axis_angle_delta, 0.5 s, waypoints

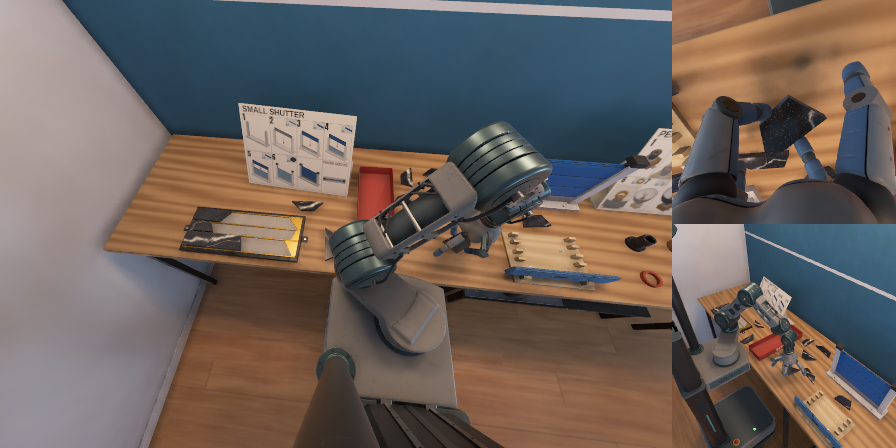R 338 -227 829, 2 0 -100, 85 53 1, 50, tips 0 -35 157, 102 0 154, 0 34 157, -100 0 155. Base. Head 6 63. Camera 3 169 1533, 45 4 -89, 10 -100 0

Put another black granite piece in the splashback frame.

position: 4.8 11.9 6.0; rotation: 0.03 -0.94 -0.35 13.5; gripper: 3.5; thumb: 0.0 0.8 -0.2; index: -0.4 0.0 0.2; middle: 0.0 -1.4 -0.5; ring: 0.3 0.0 0.1
base: 0.0 0.0 0.0
head: -0.1 -0.1
